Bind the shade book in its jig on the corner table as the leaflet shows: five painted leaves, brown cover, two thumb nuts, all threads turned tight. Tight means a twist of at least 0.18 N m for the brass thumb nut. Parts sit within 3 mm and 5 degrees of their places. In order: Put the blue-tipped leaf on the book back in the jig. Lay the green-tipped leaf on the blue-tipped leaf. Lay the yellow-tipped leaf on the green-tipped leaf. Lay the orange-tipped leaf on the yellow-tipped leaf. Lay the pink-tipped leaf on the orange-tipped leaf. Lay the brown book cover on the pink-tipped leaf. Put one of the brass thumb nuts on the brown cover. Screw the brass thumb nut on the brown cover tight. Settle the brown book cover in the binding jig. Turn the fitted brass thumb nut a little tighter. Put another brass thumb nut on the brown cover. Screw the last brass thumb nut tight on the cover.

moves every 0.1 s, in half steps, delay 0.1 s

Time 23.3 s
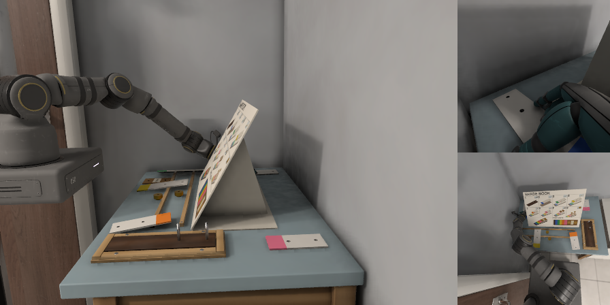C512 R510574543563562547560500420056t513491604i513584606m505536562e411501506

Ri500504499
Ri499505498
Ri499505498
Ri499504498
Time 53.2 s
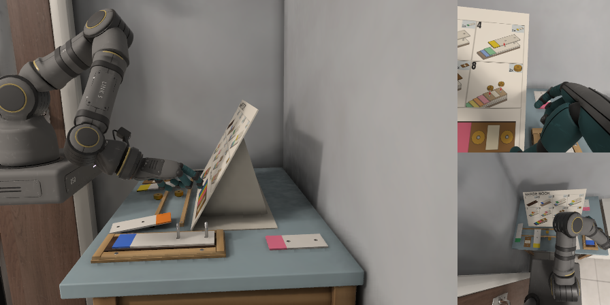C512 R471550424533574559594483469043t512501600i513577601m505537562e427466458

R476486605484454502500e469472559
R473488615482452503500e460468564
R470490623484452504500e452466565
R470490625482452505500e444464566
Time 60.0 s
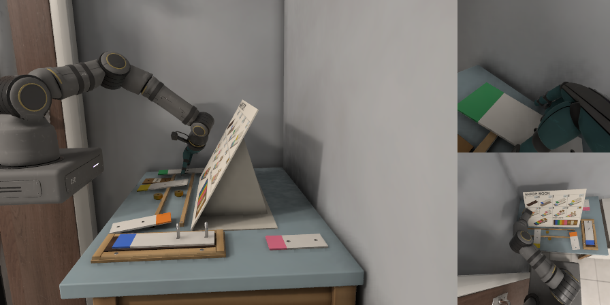C512 R454572543467594497492500600058t513491604i513586605m505537562e411486503

hold
Rt500499500
hold
R501498497500498500500t500510501i500495501
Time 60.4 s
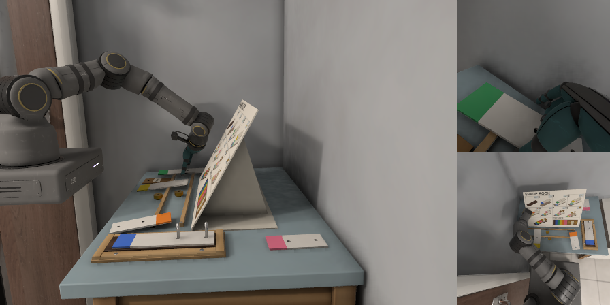C512 R454572543467594497492500600061t513489603i513589604m505537562e411486503

R500500496500492500500t500509501i500491501
R502500493500490500500t500508501i500491501
Rt500503500
Rt500506501i500494501
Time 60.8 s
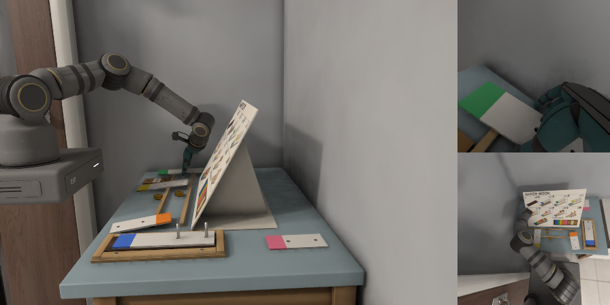C512 R454572542467594496487500599047t513498604i513580605m505537562e412487503

Rt500502500i500498500
Rt500505501i500494501
Rt500499500i500501500
Rt500503500i500496500
Rt500501499
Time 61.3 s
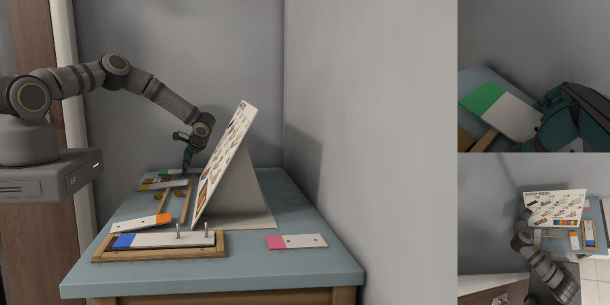C512 R454572542467594496487500599041t513502605i513576606m505537562e412487503

hold
Rt500502500i500496500
Rt500504500i500495500
Rt500505500
Rt500503500
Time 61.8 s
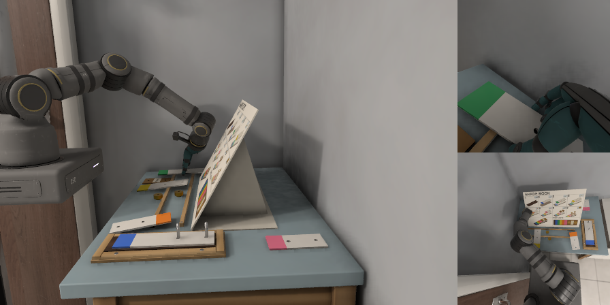C512 R454572542467594496487500599036t513505604i513571605m505537562e412487503

Rt501511500i501489499m500500498
Rt501520498i501480497m500500497
Rt502523498i502478497
R499488498t501524497i502477496m500500497
R499466498m500500497
R498442490
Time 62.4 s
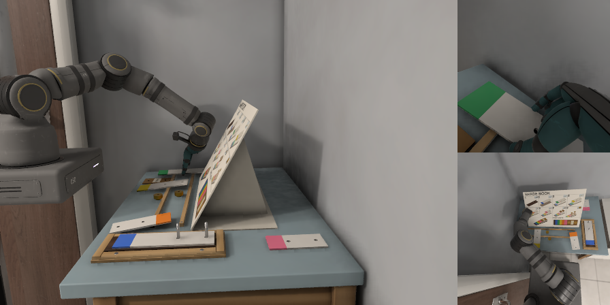C512 R454572542467594496487500599034t513507605i513569605m505537559e412486503

R492424473m500500497e478448498
R485424444
R474434414500502500500
R470448387500504500500m500500498
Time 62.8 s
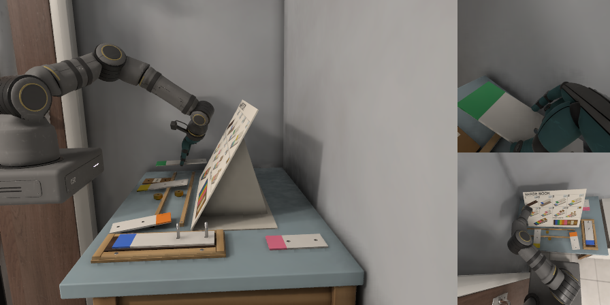C512 R453560537467594496487500599034t513507605i513569605m505537556e407476501

R469458373
R475466366499502503500
R482474363499502503500m500501498e501462470
R491482362
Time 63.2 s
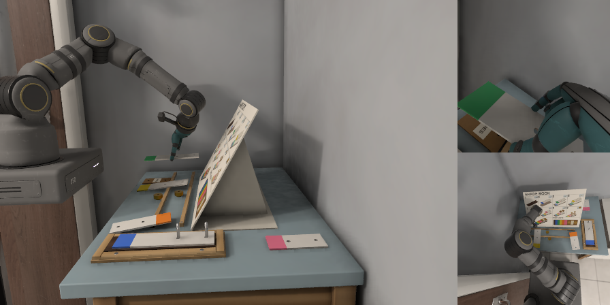C512 R448553517468595497490499599034t513507605i513569605m505537554e405465496

R496488360
R500492359
R502492358
R502494360e542504463
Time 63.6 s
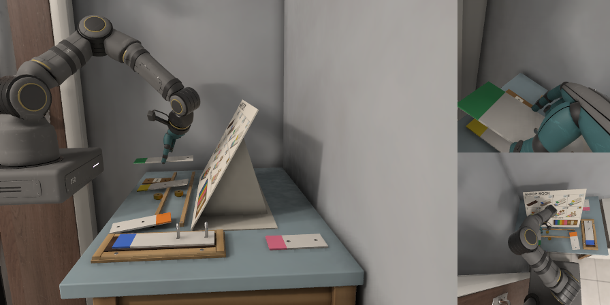C512 R447551494467594497491499600034t513507605i513569605m505538552e409462490

R502494360e544510464
R505496361e549516460
R507496360e552520452
R510498362500502500500e554524445
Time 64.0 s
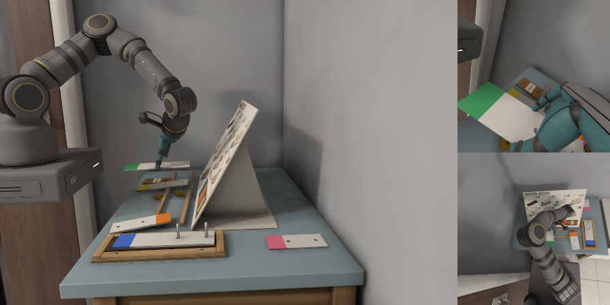C512 R447550471467594497490499600034t513507605i513569605m505538552e417464483

R511498361
R514498362500504500500
R514500362498504501500
R518500363
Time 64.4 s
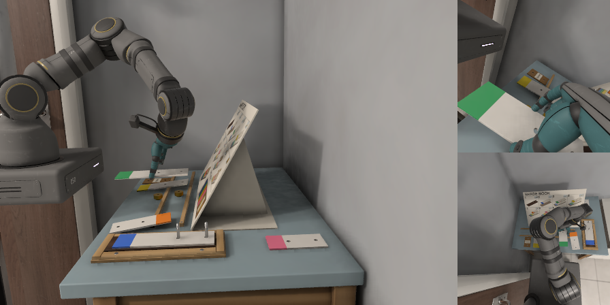C512 R449550448467594498492499600034t513507605i513569605m505538552e426469472

R521502364498504501500
R529502367e535536395
R536506371500504500500e524534384
R540506386499504498500e515532387
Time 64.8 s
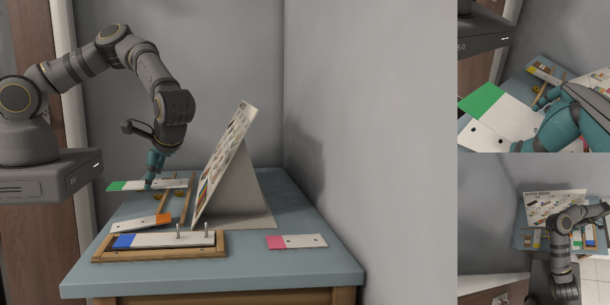C512 R453550425466594499494499600034t513507605i513569605m505538552e433476455

R537504407e509534405
R528502438
R516502468
R508500488
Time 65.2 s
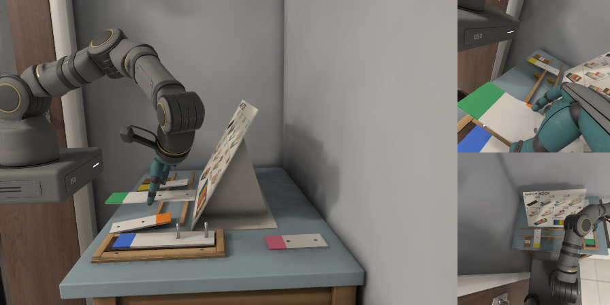C512 R459551410466594499496499600034t513507605i513569605m505538552e434481442

hold
hold
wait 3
R501500502
hold
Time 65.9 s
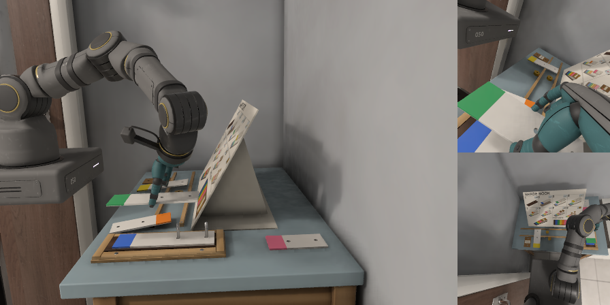C512 R459551409467594499496500600034t513507605i513569605m505538552e434481441

hold
R514512492500502500500
R530526482
R541540474
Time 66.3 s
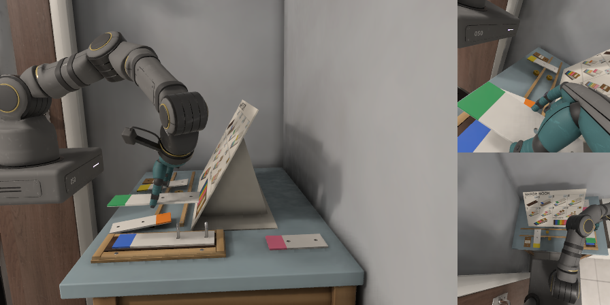C512 R461553409467594499497500600034t513507605i513569605m505538552e434483439

R543542473
R531538480
R517530489
R507522495
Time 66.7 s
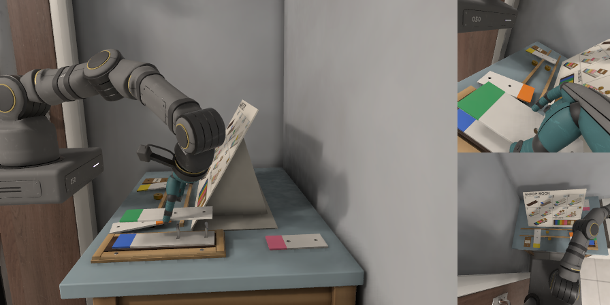C512 R467559405467594499497500600034t513507605i513569605m505538552e434493432

R502518499
R499516498
R500514500
R500514500
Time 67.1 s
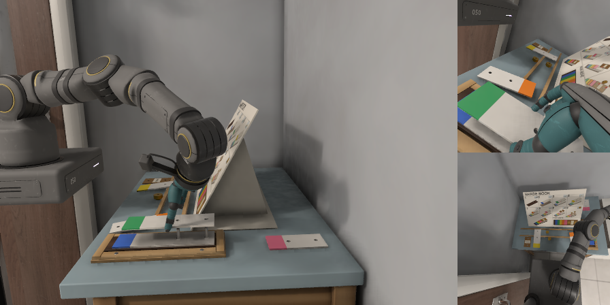C512 R467562405467594499497500600034t513507605i513569605m505538552e434495431

R500514500
hold
hold
hold
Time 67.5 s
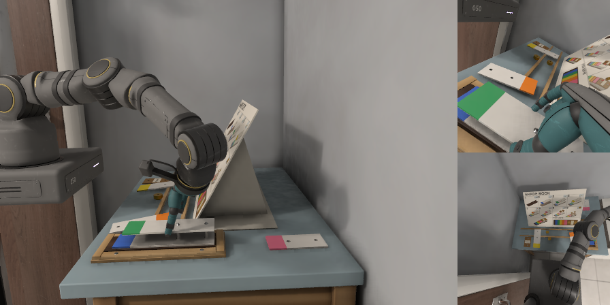C512 R467564405467594499497500600034t513507605i513569605m505538552e434496431

hold
R500510500t503524497
R500522500
R500532500
R500532500
R500522500
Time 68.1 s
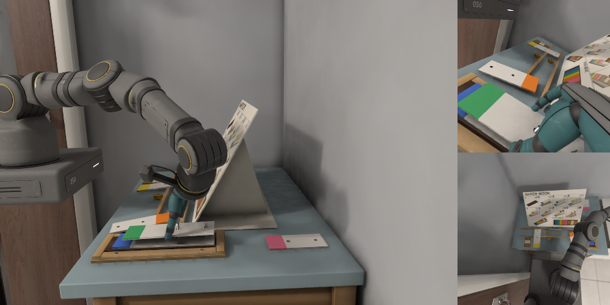C512 R467568405467594499497500600034t514507605i513569605m505538552e434499430

hold
hold
R500502500t501524496
hold
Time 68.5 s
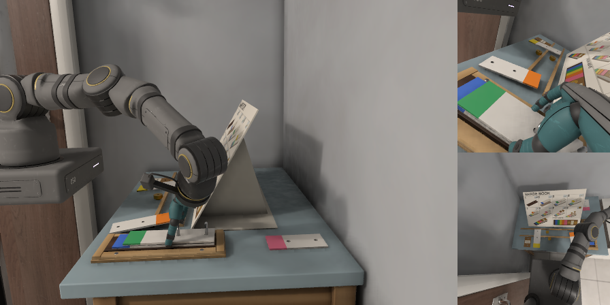C512 R467570405467594499497500600034t514507605i513569605m505538552e434499430

Rt500518498i501483498
Rt500506500i500494500
Rt500499500i500501500
Rt500499500
Rt500498500i500502500
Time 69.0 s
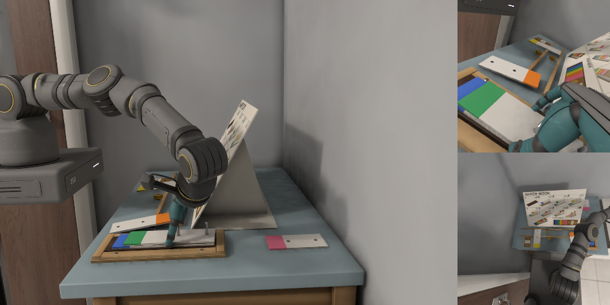C512 R467570405467594499497500600037t514505605i513571605m505538552e434499430

Rt500498500i500502500
Rt500495500i500506500m500500502
Rm500500504
Rt499498500m500497507
Rm500499508
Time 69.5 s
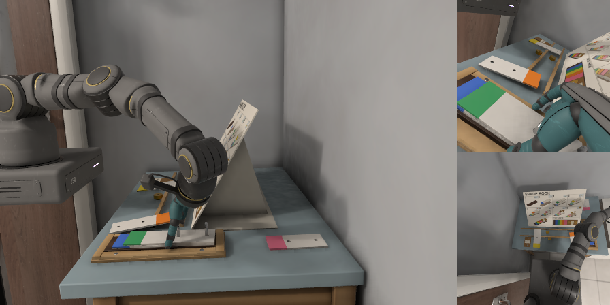C512 R467570405467594499497500600044t514500605i513577605m505538553e434499430

R497498499m500500512
R497480499m500501512
R495458504502504499500m500502511
R491440521504512494500m500502509
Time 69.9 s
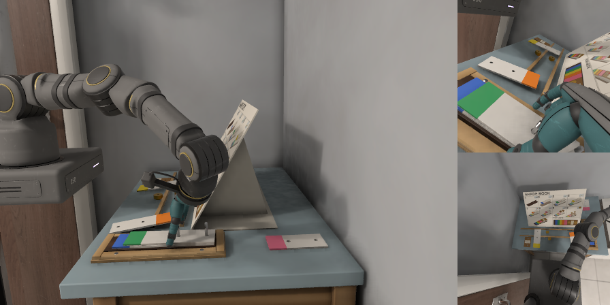C512 R468568405467594499497500600043t513501605i513577605m505536563e434497431

R491428544508524488500m500501501
R490432568511536485500m500500496
R486442587513542484500m500499495
R484462609516544485500
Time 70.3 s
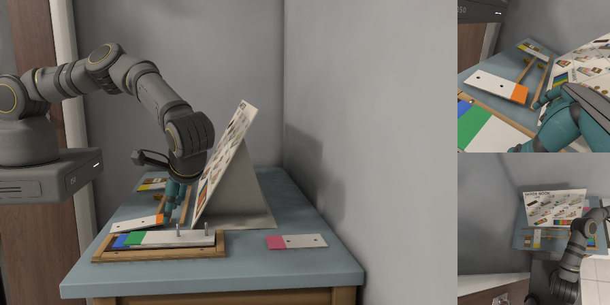C512 R466557412474596508511495599044t513501605i513577605m505537565e434481440

R484476628517544489500
R486488642519544493500
R487494646518542495500
R490498647518542495500
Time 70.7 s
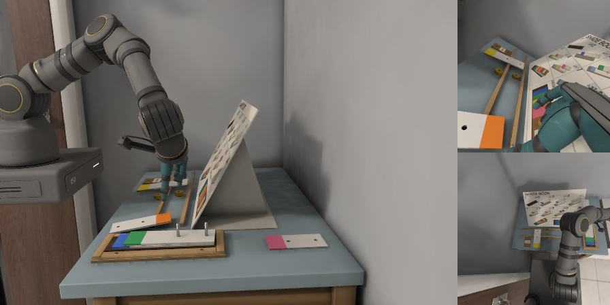C512 R464553434485596522535485592044t513501605i513577605m505536563e428467453

R491498647516544496500
R494498643516546498500e449448558
R498498640518548502500
R504500633519548504500
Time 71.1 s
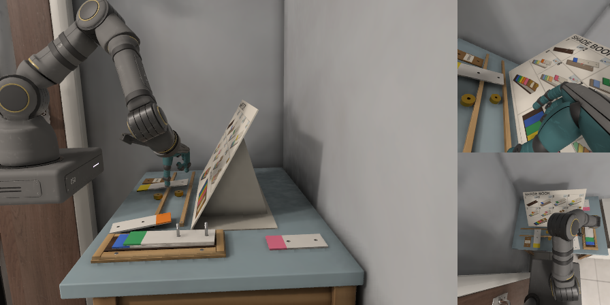C512 R463553459494594533557476579044t513501605i513577605m505536563e419457463

R508500628519548506500
R509500621519548506500
R509500614518548508500
R509500602518548508500
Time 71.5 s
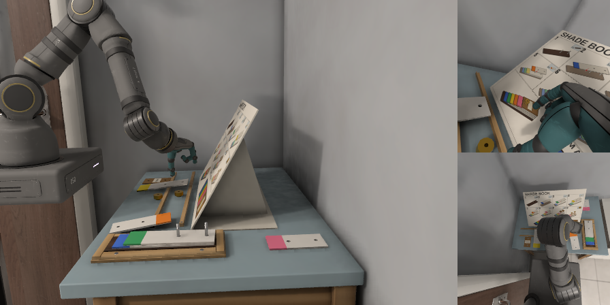C512 R465553481502590544577470557044t513501605i513577605m505536563e412452468

R508500589518548508500e469490535
R505500571517548506500e472494534
R503500559515548507500e472494534
R500498545516548509500
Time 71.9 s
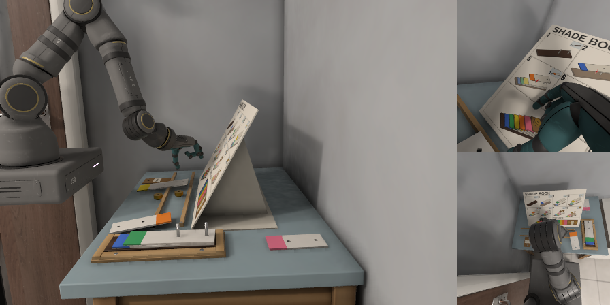C512 R466553496511585551591470530044t513501605i513577605m505536563e407451474

R499498537516548509500
R498498529516550509500
R497498525516550509500
R495498521514550510500
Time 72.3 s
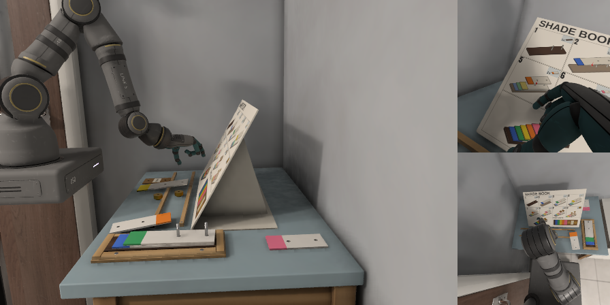C512 R466553503521581554597474501044t513501605i513577605m505536563e403450478

R492500518514548510500
R488500513514548510500
R485502510515548507500
R481502507515550507500
